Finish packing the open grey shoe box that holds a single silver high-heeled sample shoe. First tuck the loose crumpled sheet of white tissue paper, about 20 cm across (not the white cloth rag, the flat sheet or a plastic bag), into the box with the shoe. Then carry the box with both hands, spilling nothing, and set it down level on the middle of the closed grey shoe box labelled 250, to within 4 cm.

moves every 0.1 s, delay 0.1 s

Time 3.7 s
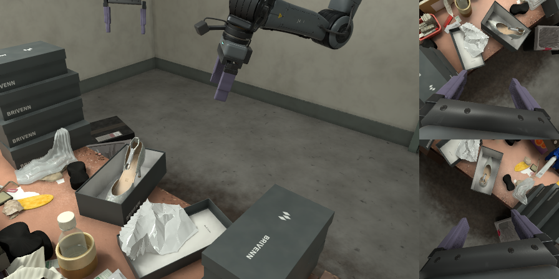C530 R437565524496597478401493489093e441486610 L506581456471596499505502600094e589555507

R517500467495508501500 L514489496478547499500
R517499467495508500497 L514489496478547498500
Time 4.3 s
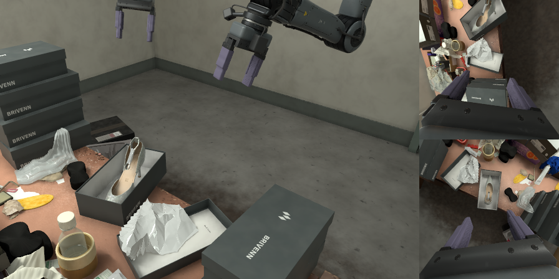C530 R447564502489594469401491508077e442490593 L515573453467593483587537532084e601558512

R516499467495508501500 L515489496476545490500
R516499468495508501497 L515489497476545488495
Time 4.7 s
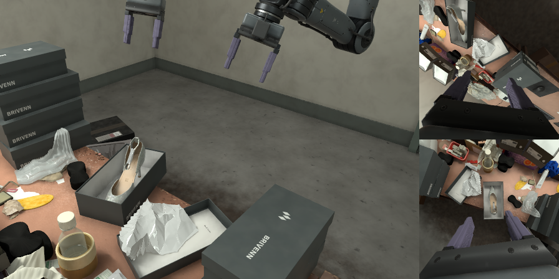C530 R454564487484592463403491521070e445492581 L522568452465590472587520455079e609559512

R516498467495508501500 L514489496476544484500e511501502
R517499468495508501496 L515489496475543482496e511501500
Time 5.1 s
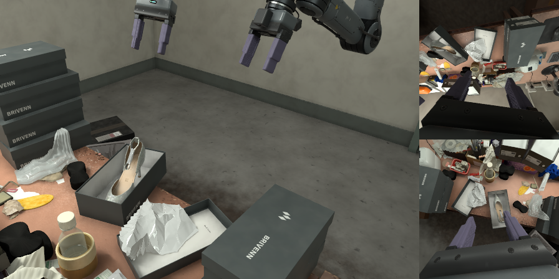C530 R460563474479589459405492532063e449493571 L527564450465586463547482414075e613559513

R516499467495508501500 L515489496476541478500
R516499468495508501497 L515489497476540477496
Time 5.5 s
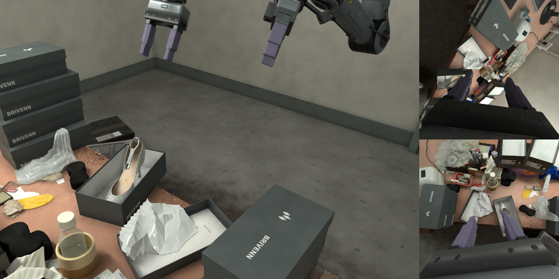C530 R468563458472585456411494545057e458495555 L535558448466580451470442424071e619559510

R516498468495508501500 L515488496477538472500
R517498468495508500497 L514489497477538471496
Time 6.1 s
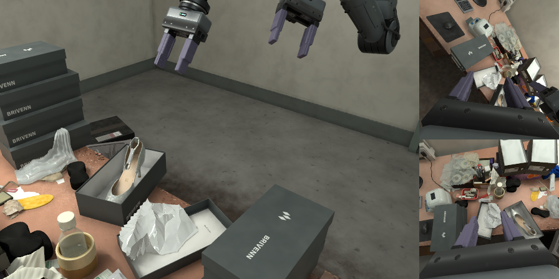C530 R478563437462580453420498560050e475496538 L544551446470573439405469510067e623559507

R508499484497504501500 L506495498489519481500e498501502
R505499490498503500500 L504497499491518483500
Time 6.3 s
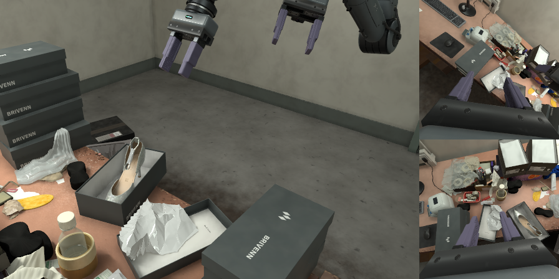C530 R480562432460578452423499563047e480496535 L546549445471571436405485527067e622559508

R502499495499501500500 L502498500495511489500
hold
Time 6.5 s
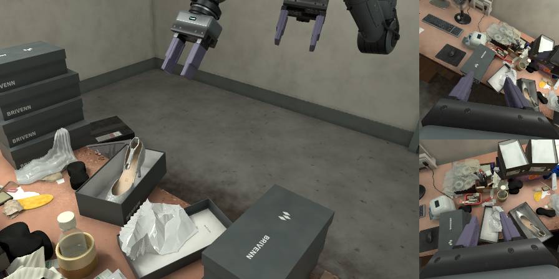C530 R481562431459578452424500565047e481496534 L546549445471571435407496538067e622559508

L500500500500500500500
hold
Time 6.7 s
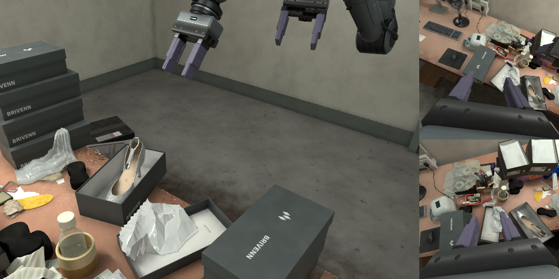C530 R481562431459578452424500564047e481496534 L546549445472571435409500540067e622559508

R500501500
R500502500 L500502500e501501499
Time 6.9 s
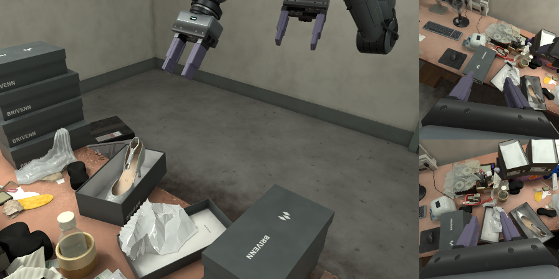C530 R481562431459578452423500564047e481496534 L547549445472571435409500540067e622559508

R500505500e500504500 L500505500e501505499
R500509500e500508500 L500509500e500509500
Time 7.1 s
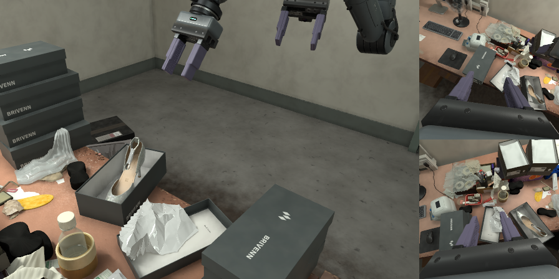C530 R481563430459578452423500564047e481497534 L547549445472571435408500540067e622560508

R500512500e500512500 L500512500e499513500
R500515500e500515500 L500515500e499516500
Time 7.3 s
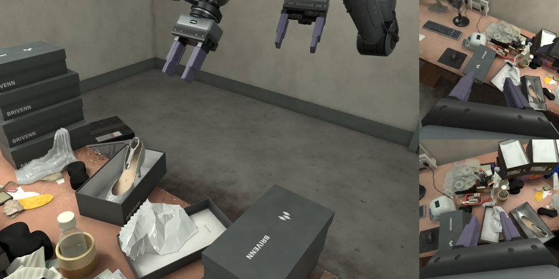C530 R481564430459578452423500564047e481498534 L547551445472571435408500540067e622561508

R500518500e500519500 L500518500e499519500
R500522501e500521500 L500522500e501520499
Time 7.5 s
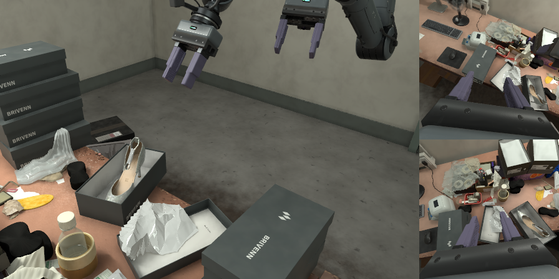C530 R481568430459578452423500564047e481501534 L547554445472571435408500540067e622564508

R500525501e501522500 L500525500e505519496
R500524500e501522500 L500525500e506518495
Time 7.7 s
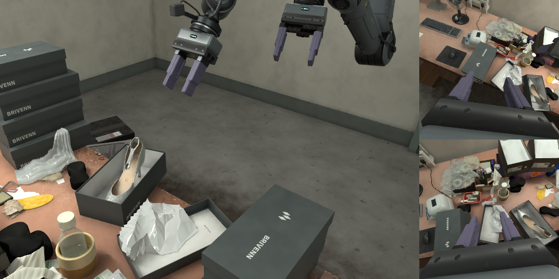C530 R481573431459578452423500564047e481506534 L547559445472571435408500540067e623569508

R500521500e501520500 L500521500e502519498
R500520500e500520500 L499520500e501520499
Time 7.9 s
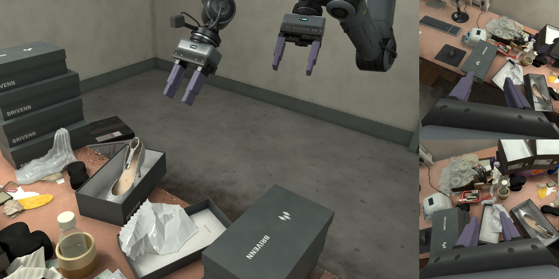C530 R481578431459578452424500564047e481511534 L547565445472571435408500540067e624573506

R500520500e500520500 L499520501e500521500
R500521500e500521500 L500520500e499521501
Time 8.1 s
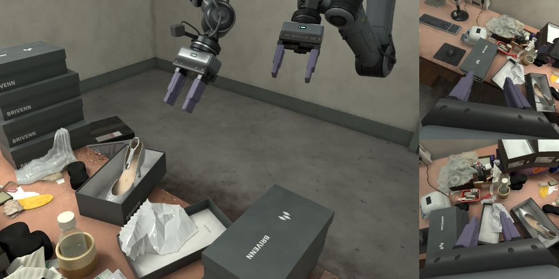C530 R481583431459578452423500564047e481515534 L546569445472571435408500540067e624577506

R500520500e500521500 L500521500e499521501
R500521500e500521500 L500521500e500521500
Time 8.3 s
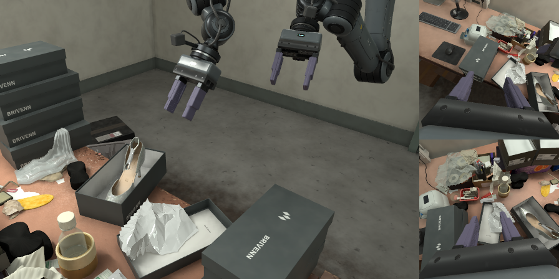C530 R481587431459578452423500564047e481520534 L546574445472571435408500540067e624582506

R500520500e500520500 L500520500e499521501
R500520500e500520500 L500520500e500520500
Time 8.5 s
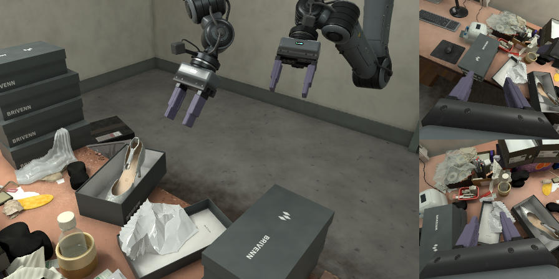C530 R481592431459578452423500564047e481525534 L546579445472571435408500540067e624586506

R500519500e500520500 L500520500e500520500
R500519500e500520500 L500520500e499521501
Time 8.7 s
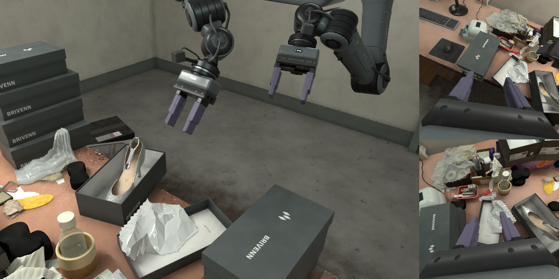C530 R481598431459578452423500564047e481531534 L546584445472571435408500540067e624593506

R500521500e501521500 L500521500e499521501
R500521500e501521500 L500520500e500520500
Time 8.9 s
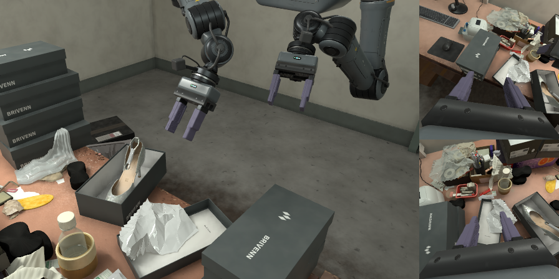C530 R481601431459578452423500564047e481534534 L546588445472571435408500540067e624596506

R500520500e500520500 L500519500e500520500
R500520500e500520500 L500521500e501520499
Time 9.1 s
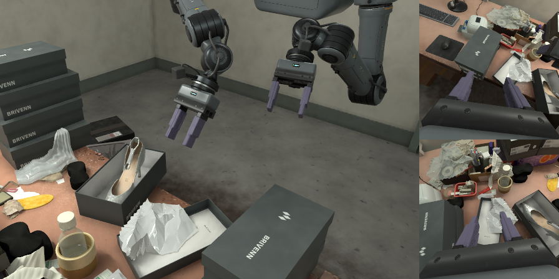C530 R481607431459578452424500564047e481541534 L546593445472571435408500540067e624602506

R500520500e500520500 L500521500e500520500
R500520500e500520500 L500519500e499520501
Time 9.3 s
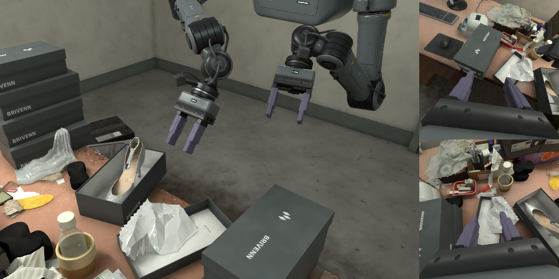C530 R481610431459578452423500564047e481543534 L546597445472571435408500540067e624604506

R500519500e500520500 L500518500e498520502
R500520500e500520500 L500520500e501520500
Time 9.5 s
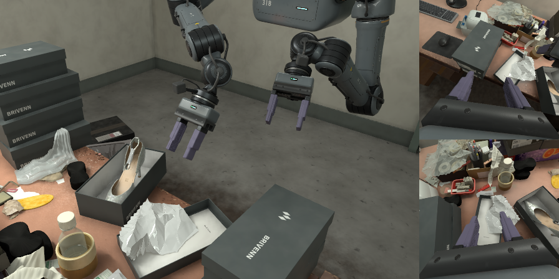C530 R481615431459578452423500564047e481547534 L546601445472571435408500540067e624609506

R500520500e500520500 L500520500e500520500
R500520500e500520500 L501521500e500520500
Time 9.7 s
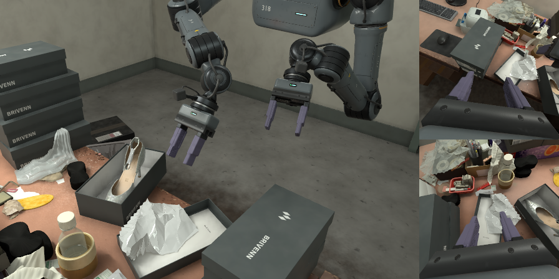C530 R481620431459578452423500564047e481554534 L546607445472571435408500540067e624616506

R500519500e500519500 L500519500e499520501
R500520500e500519500 L500519500e499520500
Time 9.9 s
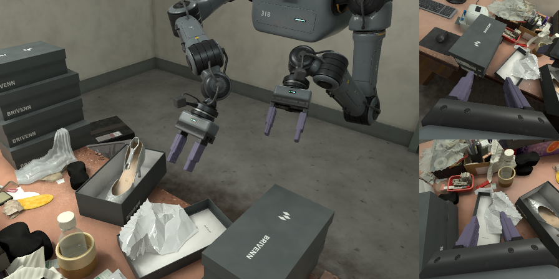C530 R481623431459578452423500564047e481556534 L547610445471571435408500540067e624618506

R500519500e500520500 L500520500e500520500
R500519500e500520500 L500520500e500520500
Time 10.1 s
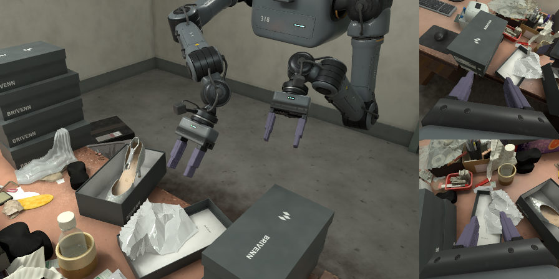C530 R481628431459578452423500564047e481560534 L547614445472571435408500540067e624622506

R500520500e500520500 L500520500e500520500
R500521500e501520500 L500520500e500520500
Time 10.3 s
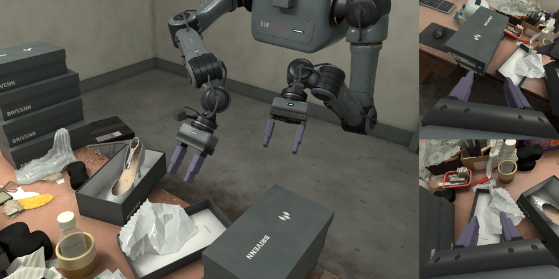C530 R481633431459578452423500564047e481567534 L547620445472571435408500540067e624629506

R500520500e500520500 L500520500e500520500
R500519500e500520500 L500520500e499520500
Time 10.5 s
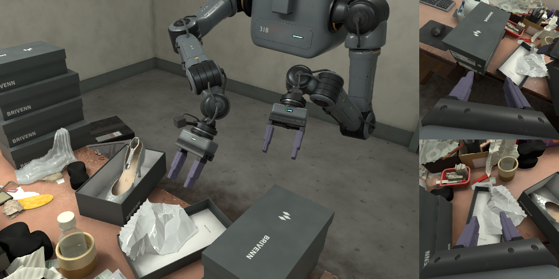C530 R481638431459578452423500564047e481572534 L547624445472571435408500540067e624633506

R500520500e500520500 L500520500e500520500
R500520500e500520500 L500520500e500520500
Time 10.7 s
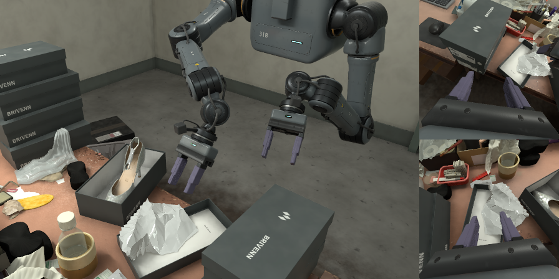C530 R481641431459578452423500564047e481574534 L547628445472571435408500540067e624636506

R500518500e500519500 L500518500e498521502
R500515500e500518500 L500515500e493522506
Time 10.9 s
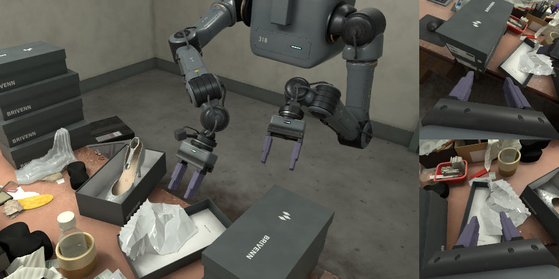C530 R481646431459578452423500564047e481578534 L547632445472571435408500540067e624640506

R500512500e499515500 L500512500e492519506
R499508500e500510500 L499508500e497511502
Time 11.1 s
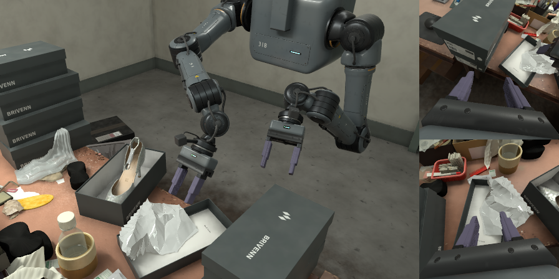C530 R481650431459578452423500564047e481584534 L547636445472571435408500540067e622647508

R499504500 L500504500e500504499
Le502501499
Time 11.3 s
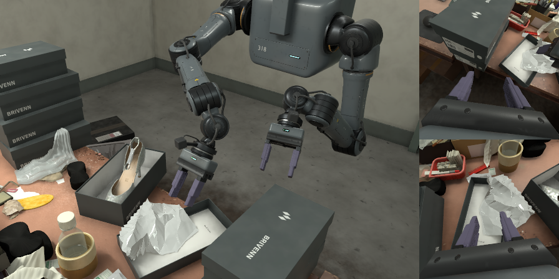C530 R481651431459578452423500564047e481585534 L546638445471571436408500540067e622648508

hold
hold
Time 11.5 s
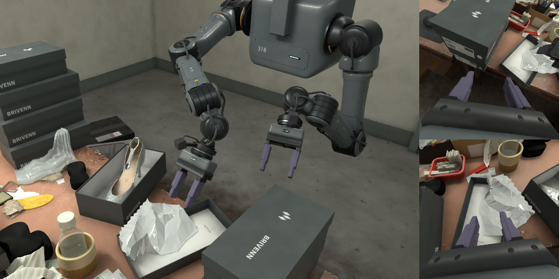C530 R481651431459578452423500564047e481585534 L546638445472571435408500540067e622648508

R498512497
R497525494
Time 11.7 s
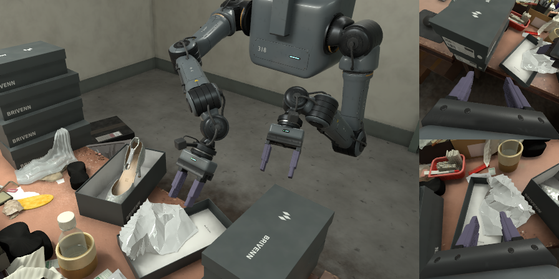C530 R481651431459578452423500564047e481585534 L547638445472571435408500540067e622648508

R496535492
R496537492
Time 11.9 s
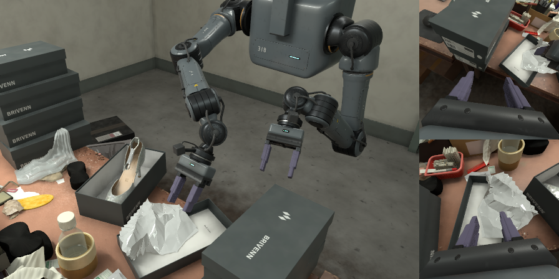C530 R480656429459578452424500565047e483587533 L546638445472571435408500540067e622648508

R496532494
R497524496
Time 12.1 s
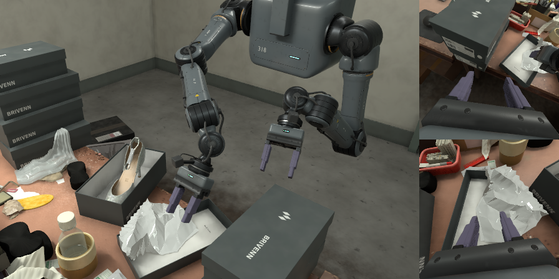C530 R479665427459578452424500565047e486590532 L547638445472571435408500540067e622648508

R498519497
R498516498500501500500
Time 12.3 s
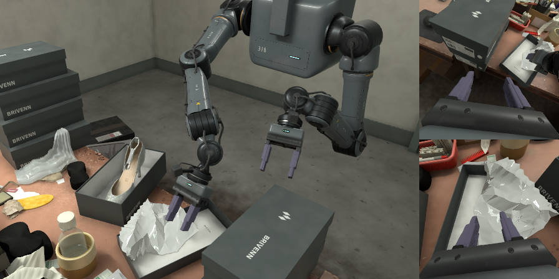C530 R479670427459578452424500564047e490592531 L547638445472571435408500540067e622648508

R499509499
hold
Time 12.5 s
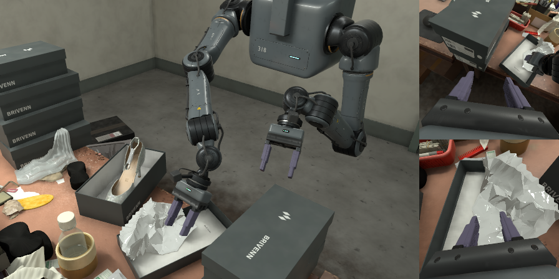C530 R478674426459578452424500565047e492594530 L546638445472571435408500540067e622648508

hold
R500500500
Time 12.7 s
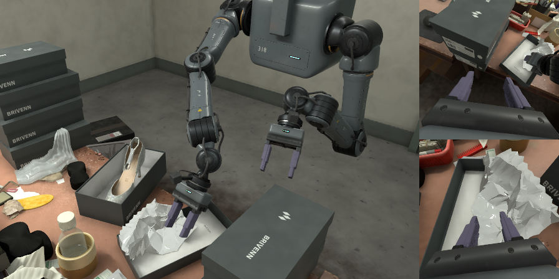C530 R478674426459578452424500565047e493594530 L547638445472571435408500540067e622648508

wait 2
R501501500
R501501499
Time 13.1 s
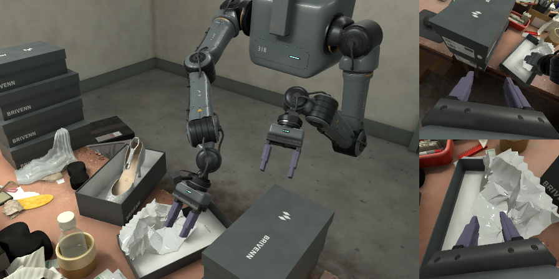C530 R478674426459578452424500565047e493594530 L547638445472571435408500540067e622648508

hold
R501500500
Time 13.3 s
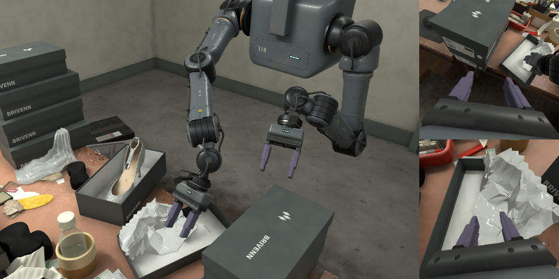C530 R478675426459578452424500565047e493594530 L546638445472571435408500540067e622648508

hold
hold
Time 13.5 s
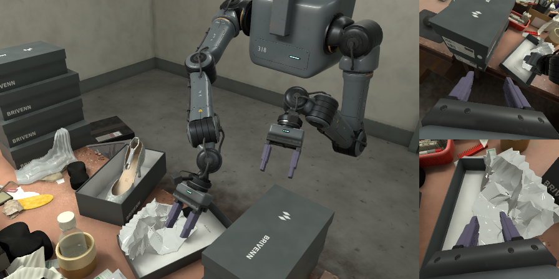C530 R478675426459578452424500565047e493594530 L547638445472571435408500540067e622648508

hold
R500501500
R500503500
